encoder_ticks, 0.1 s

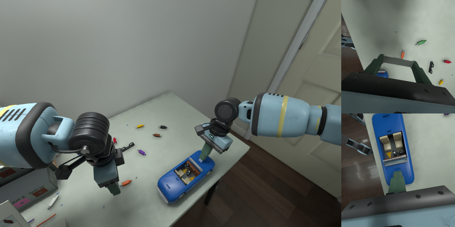R joints 106 33 -104 87 107 -67 -79, 488 -123 69, -21 28 -94, 79 61 1, 0. L joints 108 45 -99 125 -99 83 14, 383 173 117, 1 1 -100, 92 38 1, 75. Torso joints 452. Base. Head 0 42. Camera 169 0 574, 74 0 -67, 0 -100 0
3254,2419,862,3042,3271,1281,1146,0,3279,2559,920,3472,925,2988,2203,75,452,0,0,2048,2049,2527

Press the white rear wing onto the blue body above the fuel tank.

3262,2417,847,3042,3278,1290,1143,1,3277,2432,928,3421,933,2989,2342,66,452,0,0,2048,2049,2527
